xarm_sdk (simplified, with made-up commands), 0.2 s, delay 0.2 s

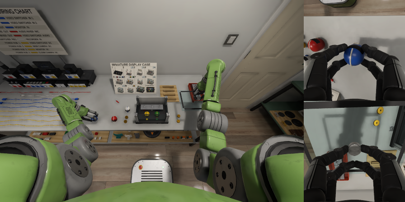R 568 -345 223, 0 0 -100, 0 100 0, 20, tips 18 -17 145, 18 19 146, -18 5 141, -18 -4 141. L 466 477 57, 0 -34 -94, 1 94 -34, 28, tips 19 22 146, 18 -22 146, -18 -22 146, -18 22 146. Base. Head 0 55. Camera 108 1 818, 57 0 -82, 0 -100 0
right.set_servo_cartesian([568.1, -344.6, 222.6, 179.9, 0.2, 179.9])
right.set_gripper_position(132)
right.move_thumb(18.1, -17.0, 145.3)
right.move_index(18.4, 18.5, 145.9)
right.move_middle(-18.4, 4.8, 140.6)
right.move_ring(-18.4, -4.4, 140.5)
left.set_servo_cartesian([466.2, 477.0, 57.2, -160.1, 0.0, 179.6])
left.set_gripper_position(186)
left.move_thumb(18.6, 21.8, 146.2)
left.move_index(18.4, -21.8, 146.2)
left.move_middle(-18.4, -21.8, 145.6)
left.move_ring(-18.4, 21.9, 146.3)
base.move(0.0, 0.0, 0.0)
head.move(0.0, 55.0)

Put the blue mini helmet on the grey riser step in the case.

right.set_servo_cartesian([567.4, -344.8, 223.8, 179.8, 0.1, 179.9])
right.set_gripper_position(33)
right.move_thumb(18.1, 17.5, 124.3)
right.move_index(19.4, -31.4, 108.9)
right.move_middle(-18.4, -27.7, 116.5)
right.move_ring(-18.4, 28.2, 116.4)
left.set_servo_cartesian([473.8, 436.9, 153.2, -159.9, -0.1, 179.5])
left.set_gripper_position(82)
left.move_thumb(18.7, 9.7, 142.1)
left.move_index(18.4, -4.3, 139.9)
left.move_middle(-18.4, -6.3, 140.6)
left.move_ring(-18.4, 3.2, 139.2)
head.move(-0.2, 55.0)
